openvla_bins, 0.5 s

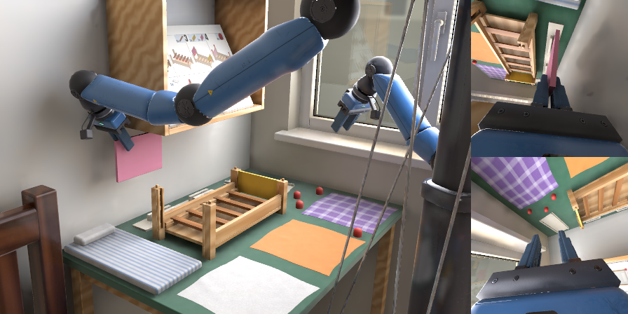R 329 -97 1511, -32 66 68, -83 15 -54, 36. L -311 -36 1381, 32 66 68, -81 -19 56, 12. Base. Camera 1399, 2 -96 -29

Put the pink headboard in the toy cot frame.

128 128 128 128 128 128 99 135 131 119 129 114 128 1 128 128 128
